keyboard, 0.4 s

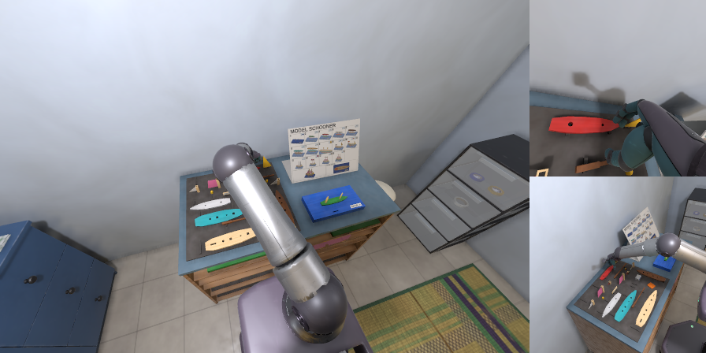R -77 724 728, 1 100 2, 26 -2 97, 46, tips 14 17 124, 24 77 125, 7 78 125, -10 40 66, -21 40 59. Base. Head -16 47. Camera 812, 0 74 67, 100 0 0

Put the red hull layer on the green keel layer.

> a31 f1 w12 q16
